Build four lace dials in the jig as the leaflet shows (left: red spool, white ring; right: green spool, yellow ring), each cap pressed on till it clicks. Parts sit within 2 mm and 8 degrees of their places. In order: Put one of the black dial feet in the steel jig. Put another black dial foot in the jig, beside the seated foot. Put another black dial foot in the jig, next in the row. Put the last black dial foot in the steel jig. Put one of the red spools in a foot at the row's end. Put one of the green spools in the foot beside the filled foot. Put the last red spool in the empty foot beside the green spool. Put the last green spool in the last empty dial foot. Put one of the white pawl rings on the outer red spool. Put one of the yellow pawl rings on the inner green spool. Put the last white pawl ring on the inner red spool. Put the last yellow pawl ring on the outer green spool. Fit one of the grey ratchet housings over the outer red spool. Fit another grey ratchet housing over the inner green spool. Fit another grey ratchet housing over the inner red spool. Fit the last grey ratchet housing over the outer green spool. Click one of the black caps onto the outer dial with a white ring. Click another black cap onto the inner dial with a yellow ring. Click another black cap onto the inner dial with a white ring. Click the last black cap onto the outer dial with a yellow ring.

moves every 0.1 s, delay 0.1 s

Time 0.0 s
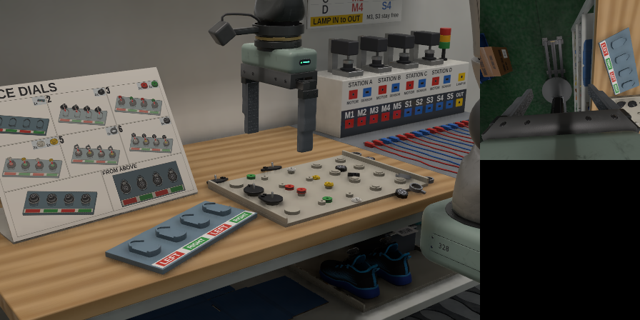C518 R513565475500600500443500582110e589477512

hold
B500500498
B501500493
B502500486
B503500480
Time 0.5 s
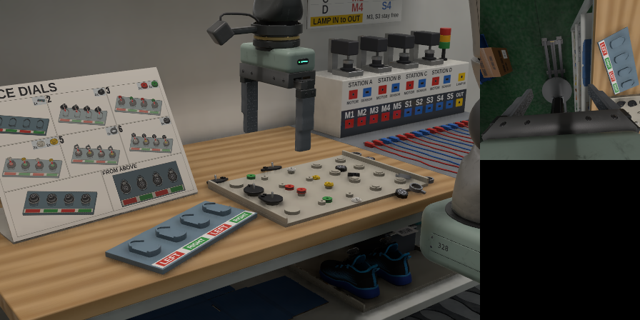C518 R511565477500600500445500583110e589477512

B504500473
B506500466
B507501460
B508501454
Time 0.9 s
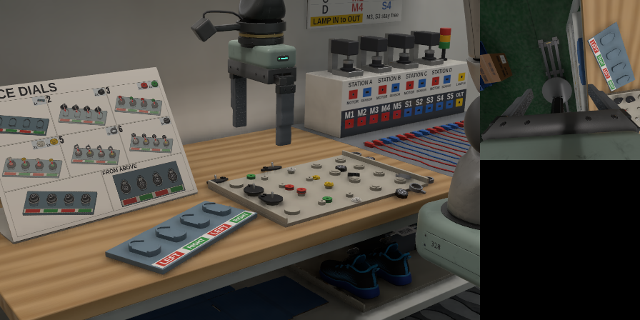C518 R506565485500600500452500588110e587477514

B508501449
B509501444
B511502438
B512504434
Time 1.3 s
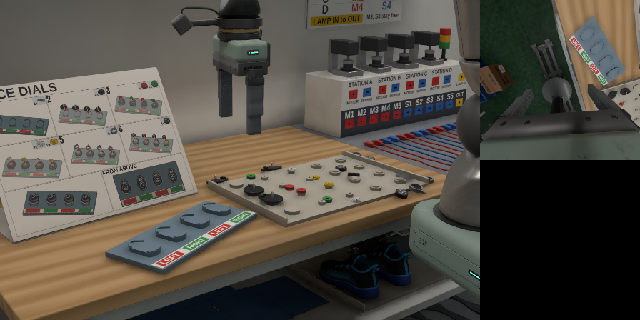C518 R497565504500600500469500595110e582477517

B513504430
B513504427
B514506424
B514507421
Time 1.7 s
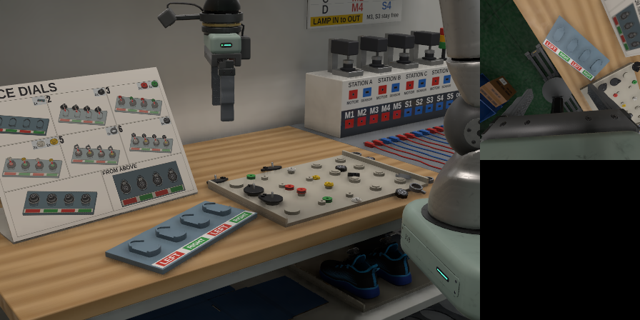C518 R492565523500600500488500599110e578477519

B514508419
B514509418
B514510417
B513511417
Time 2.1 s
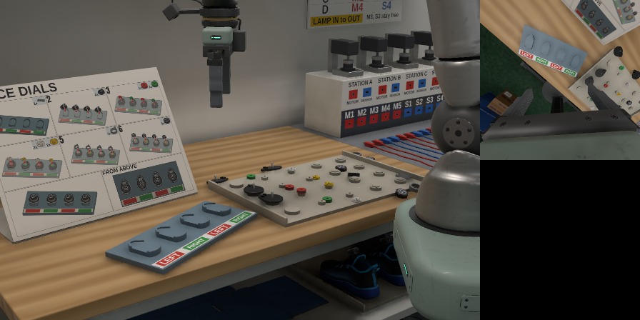C518 R492565551500600500516500599110e573477524

B512512417
B511513418
B510513419
B509512422
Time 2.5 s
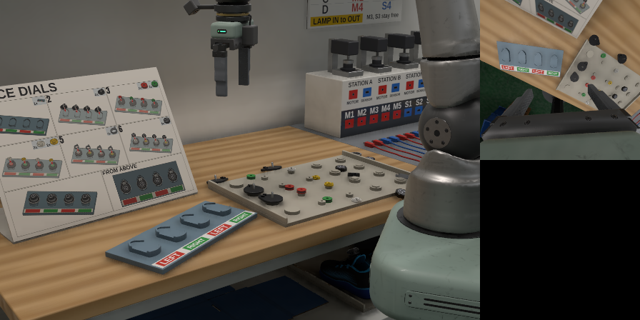C518 R499565572500600500541500591110e571477526

B508512425
B506512427
B505512431
B504511435
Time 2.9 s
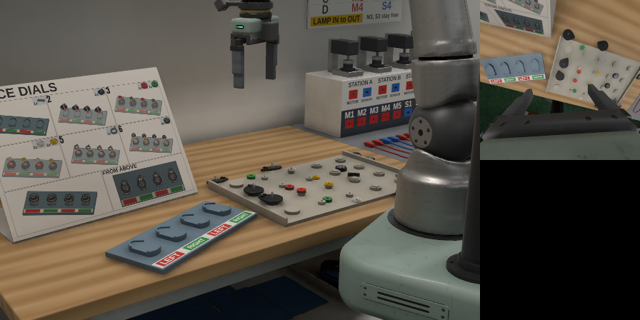C518 R510565587500600500558500581110e571477527

B503510440
B503509445
B502508450
B501507455
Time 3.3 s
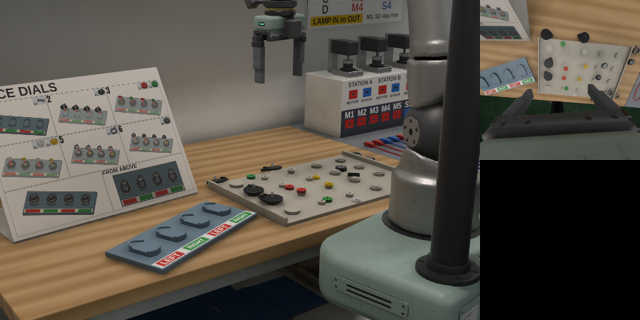C518 R523565599500600500573500568110e572477528

B501506461
B501505468
B500504475
B500503481
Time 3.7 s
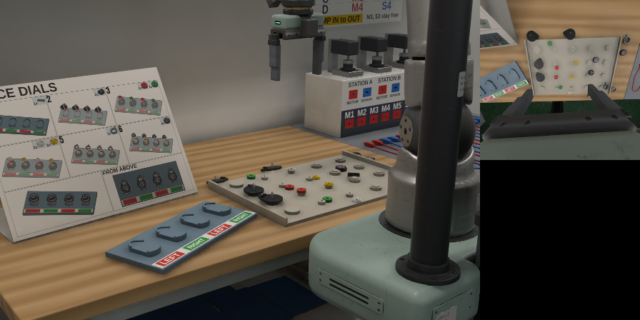C518 R531565603500600500579500561110e572477528

B500502487
hold
hold
hold
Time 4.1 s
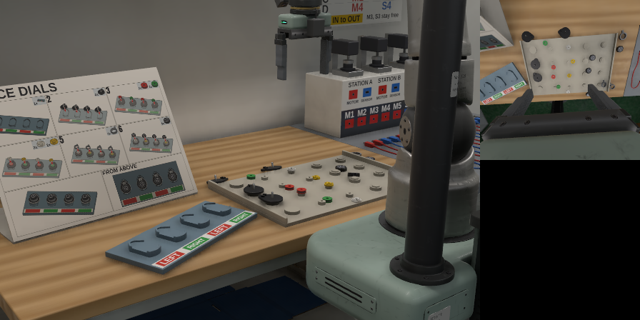C518 R534565604500600500581500559110e573477528

hold
hold
hold
R494503491500499500460
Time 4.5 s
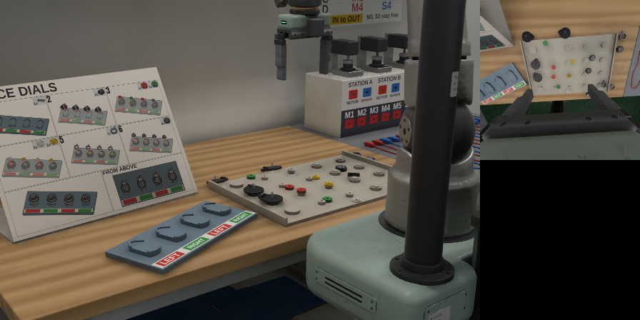C518 R534565604500600500581500559110e573477528

R488508481500498500460
R484515475500498500460
R483523473500498500478
R483528473500497500500
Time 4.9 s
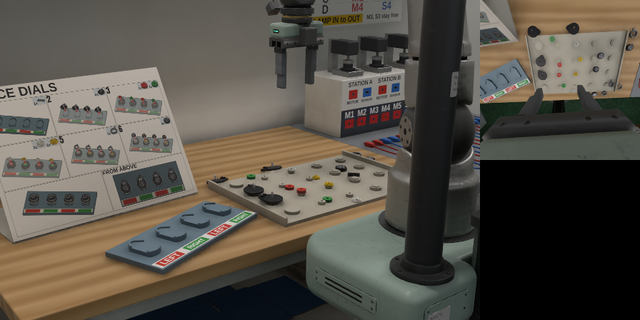C518 R529570596500600500579500561056e572476525

R483531474500496500500
R485533477500496500500
R487535479500496500500
R488538481500495501500
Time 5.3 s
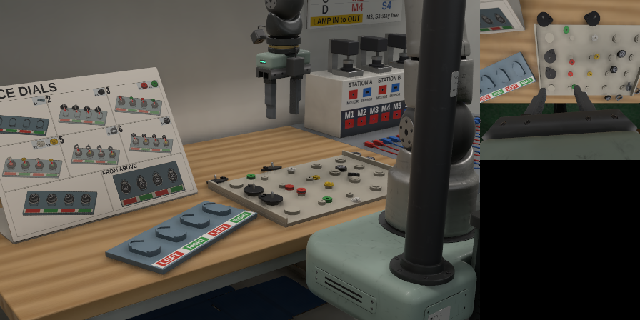C518 R522585585501600500576499565055e570477526

R490539485500495501500
R493538489500496500500
R495536492500497500500
R498528496500498500500
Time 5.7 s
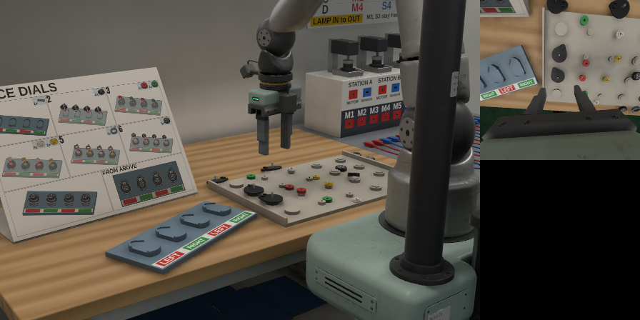C518 R518602579500600500571500570055e566479534

R500520499
R500512500
R500506500
R500502500
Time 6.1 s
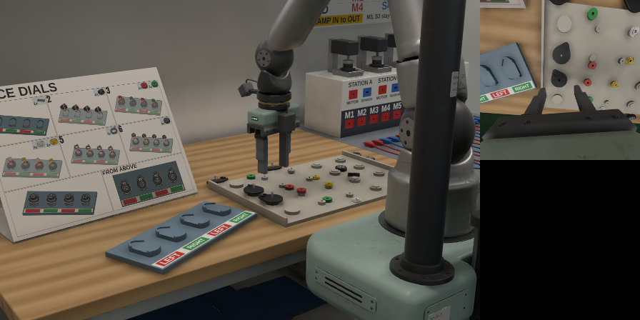C518 R517609578500600500570500571055e562482540

hold
hold
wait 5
R499513499500497500500
R498526498500496500500
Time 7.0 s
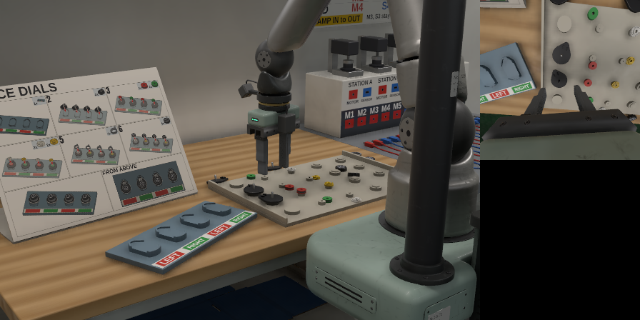C518 R517610579500600500570500571055e562482541

R499529499500497500500
R500524499
R500519500
R500514500
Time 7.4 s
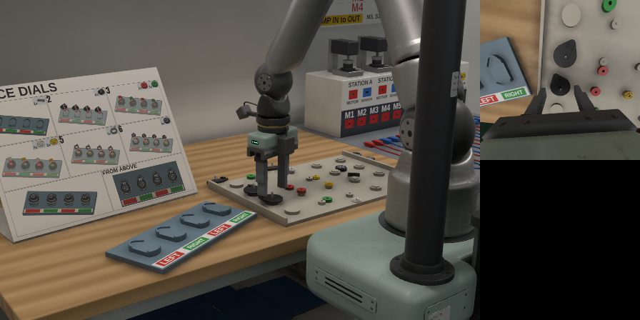C518 R517623578500600500567500574055e555487550

R500509500
R500505500
hold
hold
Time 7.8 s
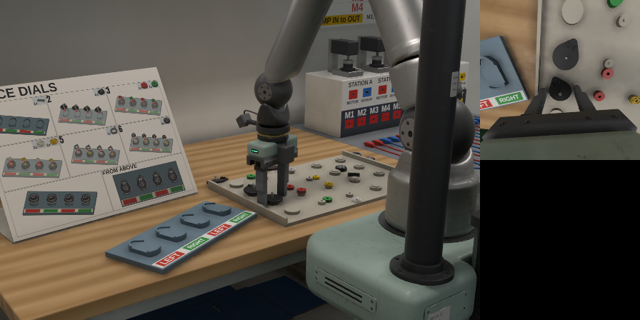C518 R517626578500600500567500574055e554489551

R500500500500500500479
hold
hold
hold
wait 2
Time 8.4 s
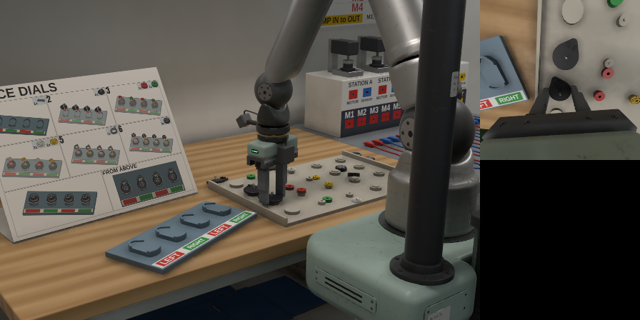C518 R517626578500600500567500574044e554489551

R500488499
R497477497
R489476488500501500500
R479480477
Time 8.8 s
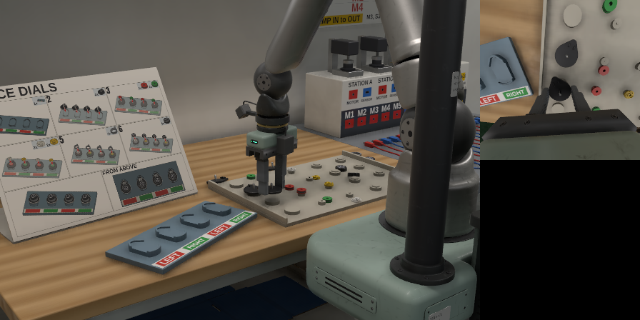C518 R515618576500600500568500574044e557485546

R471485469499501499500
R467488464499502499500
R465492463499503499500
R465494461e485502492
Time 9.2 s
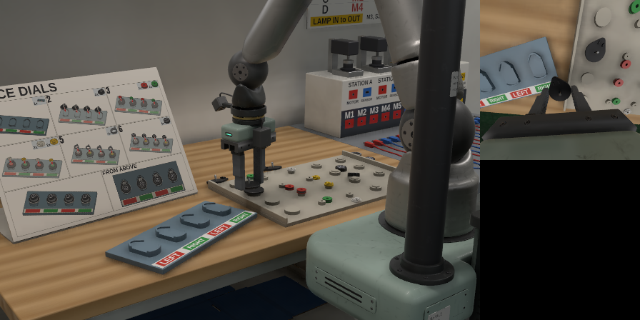C518 R503613563501600500569499572045e554483539

R465497462499502499500
R465498462499503499500
R465499461499503499500
R465500462499502499500
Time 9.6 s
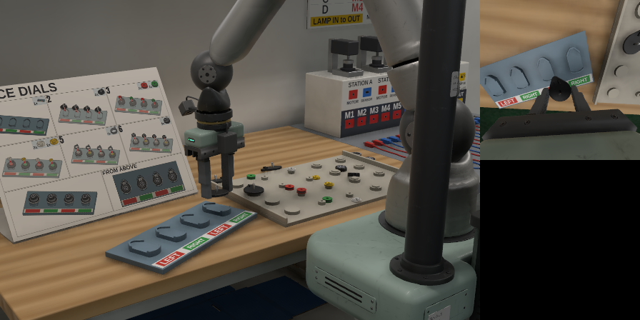C518 R487611546503600499572499569044e545485536

R465502462499502499500
R465503462499503499500
R465505462499503499500
R466507463499502499500
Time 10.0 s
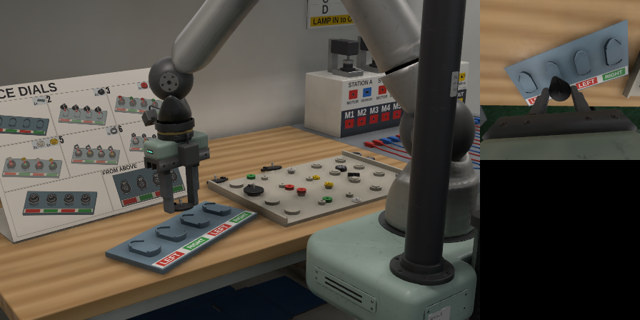C518 R471612529505600497575498566044e534489532

R470511467499502500500
R476514474499502500500
R486516485
R494516494
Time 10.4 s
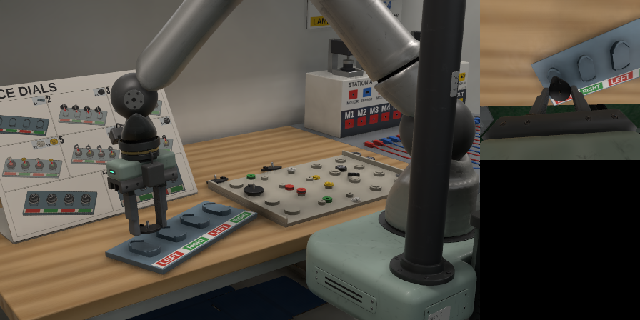C518 R459618516507600496577498564044e522496528

R498511499
R499506500
hold
R501501500
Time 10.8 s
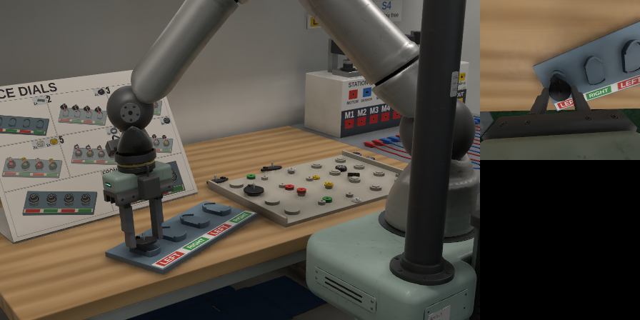C518 R458622515506600496577498564044e518499528

hold
R500500500
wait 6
R500501501504499502500
R500503503508499504500
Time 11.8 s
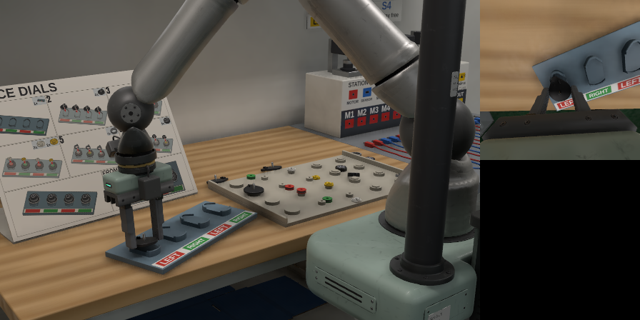C518 R458622516506600497577498564044e518499528

R500503502506499503500
R499503502
R500503501501500501500
R499502500
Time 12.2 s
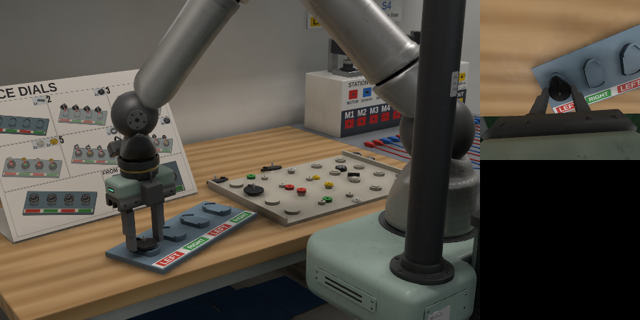C518 R458624516502600504576496565044e518498524

R499501501502500503500
R499501501503500505500
R499501500503500504500
R500501500502500503500
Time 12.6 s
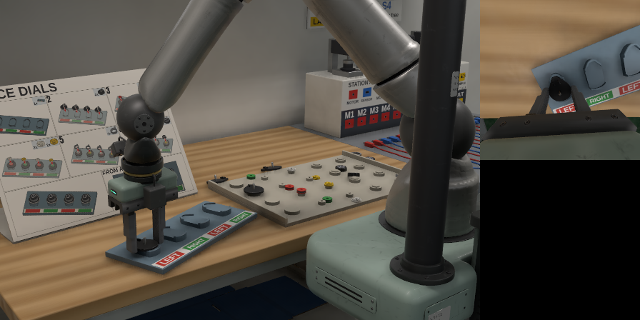C518 R458624516497600507576497565044e518497521

R500501500
hold
hold
R500501500500500500510
R500500500500500500509
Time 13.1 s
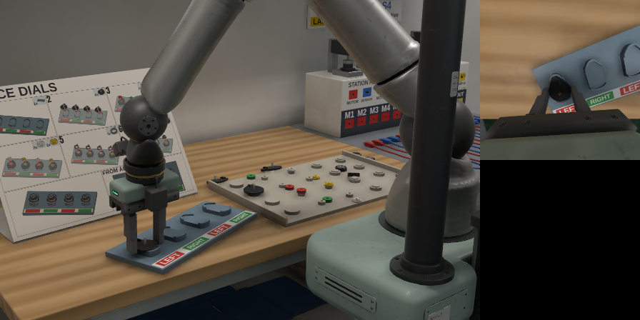C518 R458624516495600508576498565044e519497520

hold
hold
R500495500
R500484501
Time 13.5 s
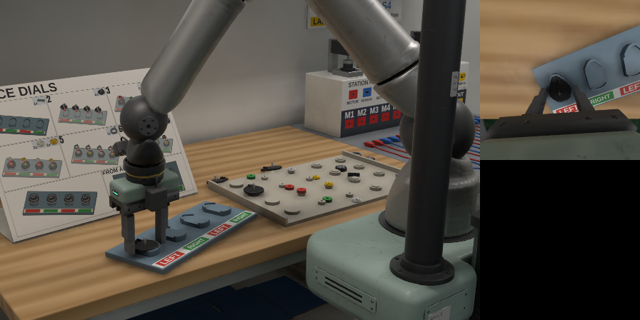C518 R458624516495600508576498565053e519497520

R504477507
R512477518500502500503
R519480529499504500500e525486515
R523484536499505499500
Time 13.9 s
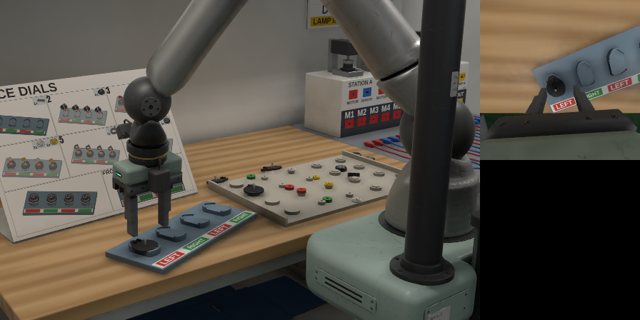C518 R462615522495600508577498563056e528490524

R525489539499506499500
R525492538498506500500
R525493539498507500500
R526495540499507499500
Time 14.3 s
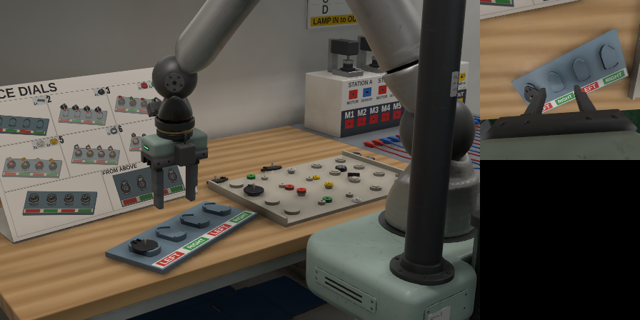C518 R473610539496600506583500556056e539486529

R526496540499507499500
R526497540498508499500
R525498540498508500500
R525499540499507500500
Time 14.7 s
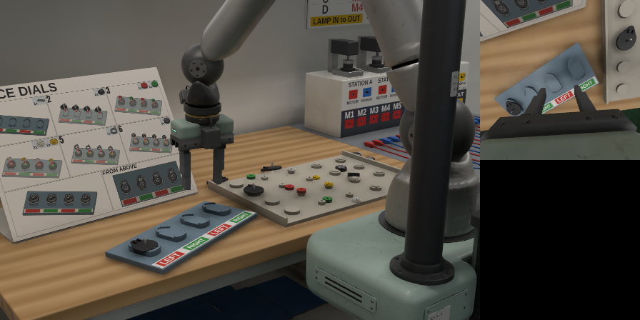C518 R483608554498600504588500547056e544484533

R526500540499507499500
R526502540499507499500
R525504540499508499500
R525505540499508499500
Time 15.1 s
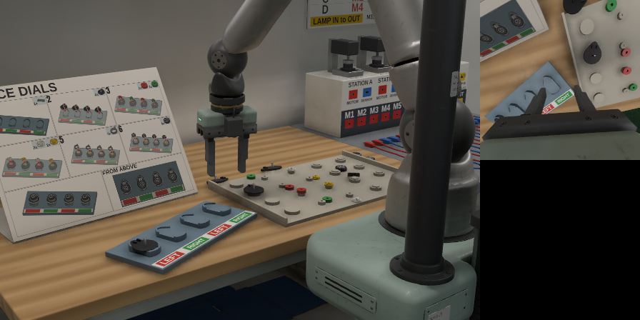C518 R495608572498600502593501537056e549484539

R524507538499507499500
R522511533499506499500
R516514525499504500500
R508516514500502500500
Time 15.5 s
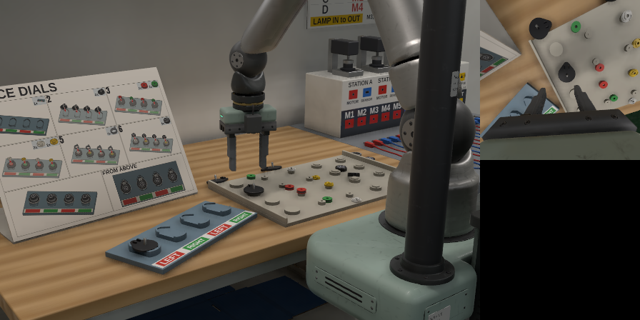C518 R505612588500600500596500527056e551487547

R503514504
R500509500
R500504500
hold
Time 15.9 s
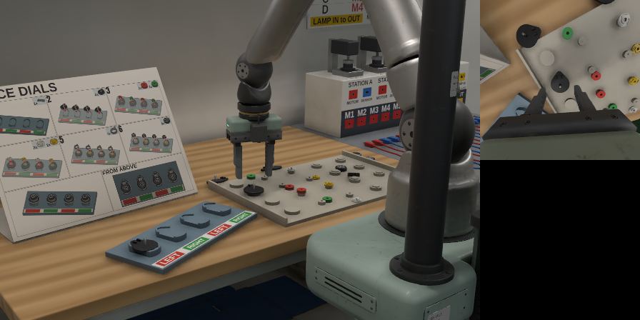C518 R507618591500600500597500525056e550490551

hold
hold
R500507500
R500515500
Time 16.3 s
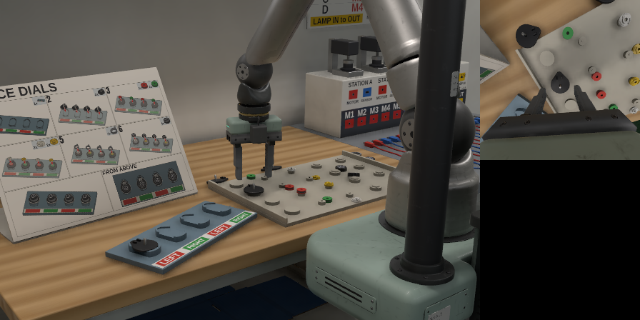C518 R507618591500600500597500525056e550490551

R500517501
R500513500
R500509500
R500505500
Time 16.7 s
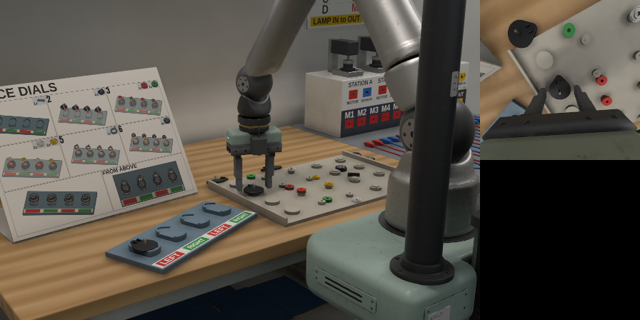C518 R507625592500600500597500525056e547493555

hold
hold
R500500500500500500479
hold
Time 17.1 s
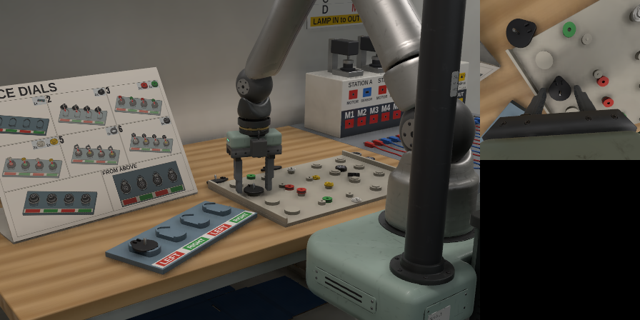C518 R507626592500600500597500525056e546494555

hold
hold
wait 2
R500489499
R498477497500499500500
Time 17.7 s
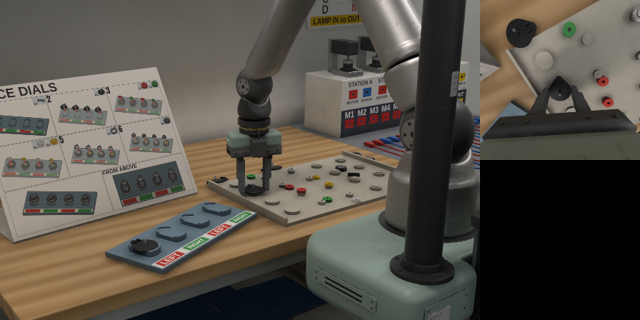C518 R507626592500600500597500525044e546494555

R491474486500497500500
R483479474499494499500e504489482
R478484466499491499500e500492483
R475488461499489499500e495494483
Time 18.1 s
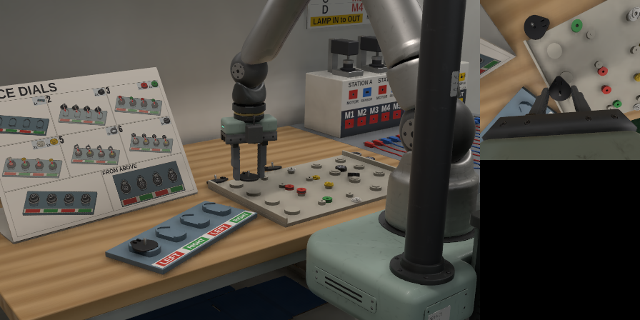C518 R504616585500600500595500530044e549489548

R473492458499486499500
R473495458499485499500
R474497458498485499500
R473498458498484499500
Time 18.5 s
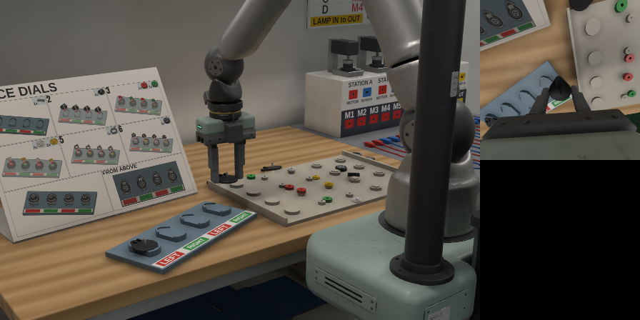C518 R492612568502600499587499548044e546487541

R473500459498484499500
R473502458498484499500
R473505458498484499500
R474508459499485499500
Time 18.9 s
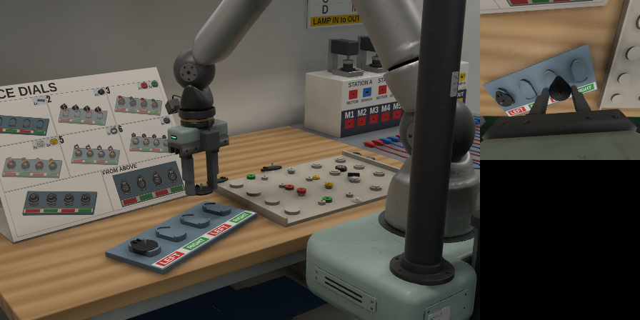C518 R480612549504600497573499568044e539488538

R477512464499487500500
R482515471498489500500
R489516483499493500500
R495516493500497500500
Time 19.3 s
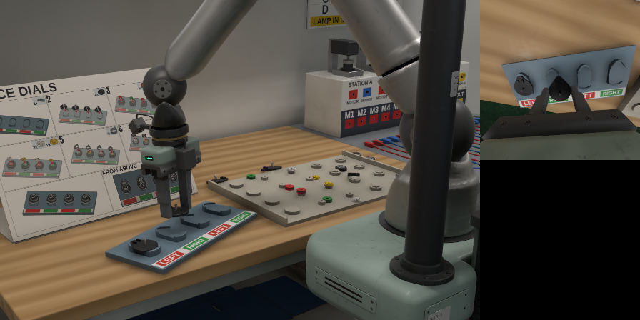C518 R470617534506600496557500582044e529493536

R499512498
R500507500
hold
hold
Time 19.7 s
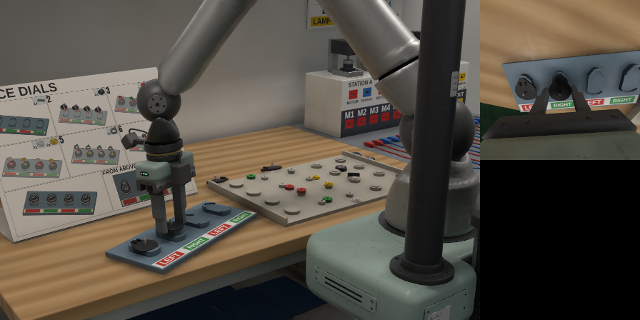C518 R468622532507600496555500583044e525496536

hold
R501501501
R501502501
R500503500
R500503500
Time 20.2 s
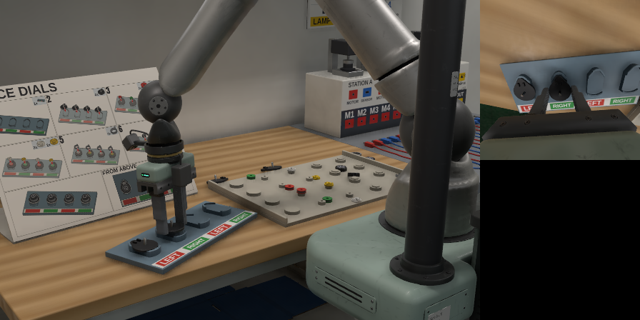C518 R469623532506600496555500583044e525496536

R499503500
R499502501500500501500
R499501501501500502500
R500501500502500504500
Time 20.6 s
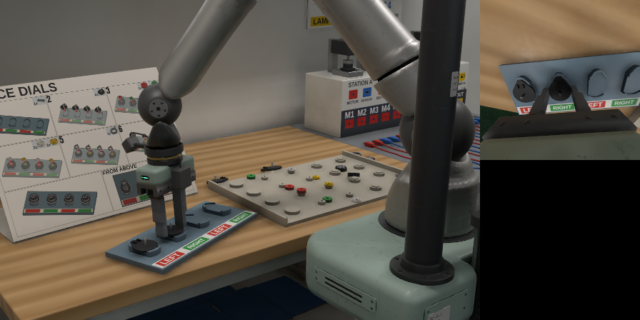C518 R468624532506600496555500583044e524497537

R499502500503500505500
R500502500
R500501500501500502500
hold
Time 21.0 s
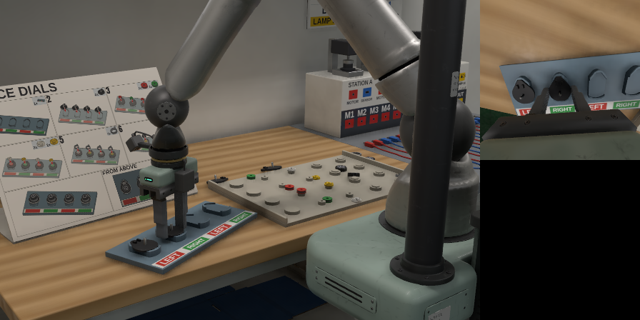C518 R468624532500600500555500583044e525495534

hold
hold
R500501500500500500510
R500500500500500500509
hold
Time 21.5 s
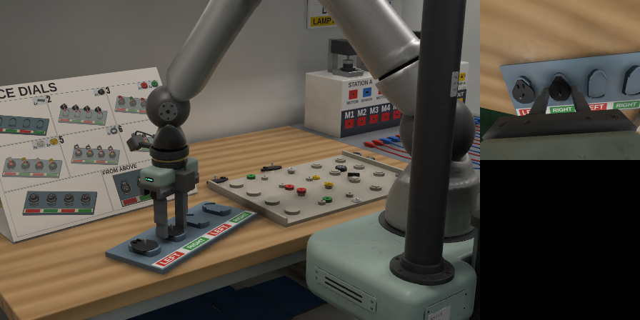C518 R468624532500600500555500583054e525495534

hold
R500494500
R500483501
R502476509500499500461
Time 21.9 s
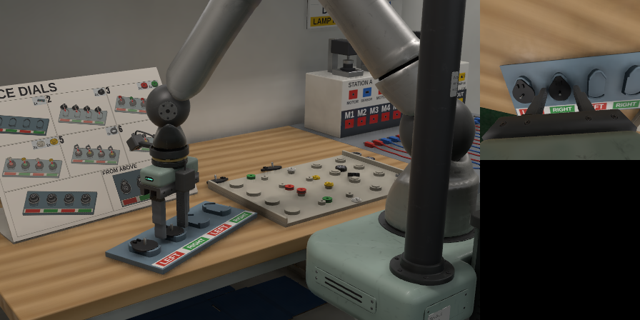C518 R468623532500600500555500583053e526495534

R505476523500497500500
R507480536500495500500
R509485544500494499500
R510489548500492500500e516500522
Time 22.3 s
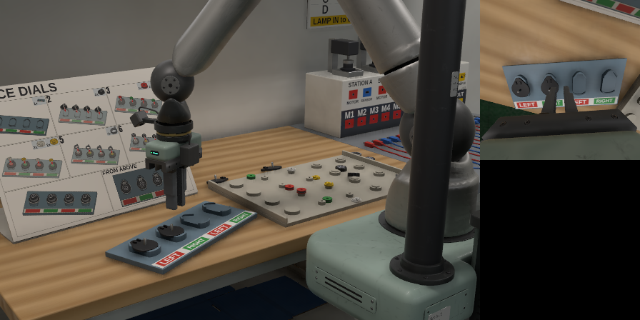C518 R471613541499600500552500586014e534490536

R511492550500491500500e515502523
R511494551500491500500e513504522
R510496550500490500500e511505522
R510497550501490500500e510507522
